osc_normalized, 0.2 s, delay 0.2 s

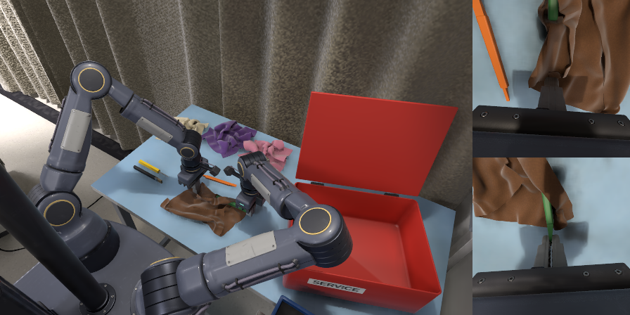R 431 -186 36, 0 0 -100, 100 1 0, 3. L 418 31 15, 0 0 -100, -100 -1 0, 0. Base. Camera -66 -451 868, 59 38 -72, 54 -84 0

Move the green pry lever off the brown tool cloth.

[0.000, 0.000, 0.000, 0.000, 0.000, 0.000, 0.98, 0.000, 0.043, 0.000, 0.000, 0.000, 0.000, 0.95, 0.000, 0.000, 0.000]
